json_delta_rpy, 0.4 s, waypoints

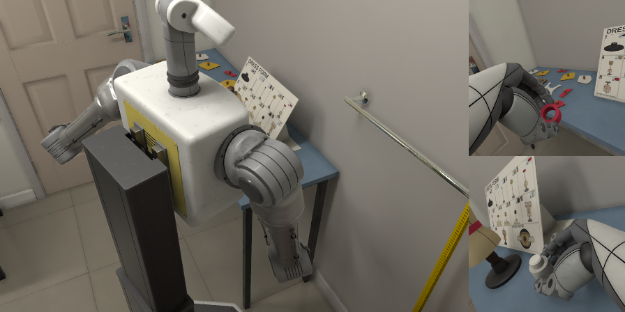R 484 209 859, -7 88 -47, 99 10 4, 30, tips 15 28 134, 26 73 135, 7 74 135, -12 47 60. L 341 705 1000, 49 -12 -86, -71 -63 -32, 28, tips 15 -30 134, 25 -74 135, 7 -74 135, -11 -46 60. Base. Camera -345 -645 1916, 49 59 -64, 77 -64 -1

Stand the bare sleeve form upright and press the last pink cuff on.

{"right": {"position": {"x": -0.1, "y": -0.1, "z": -0.4}, "grip": 0.32, "thumb": {"thumb_x": -0.2, "thumb_y": -2.2, "thumb_z": 0.0}, "index": {"index_x": 0.1, "index_y": 2.2, "index_z": -0.1}, "middle": {"middle_x": -0.1, "middle_y": 2.2, "middle_z": 0.0}, "ring": {"ring_x": 0.5, "ring_y": -0.7, "ring_z": 0.1}}, "left": {"position": {"x": 0.1, "y": -0.1, "z": 0.2}, "grip": 0.13, "thumb": {"thumb_x": -4.0, "thumb_y": -18.0, "thumb_z": -5.9}, "index": {"index_x": -0.7, "index_y": 8.9, "index_z": -2.2}, "middle": {"middle_x": -0.5, "middle_y": 8.2, "middle_z": -2.6}, "ring": {"ring_x": 0.0, "ring_y": 0.5, "ring_z": 0.2}}, "base": {"forward": 0.0, "left": -0.1, "turn_left": 0.0}}
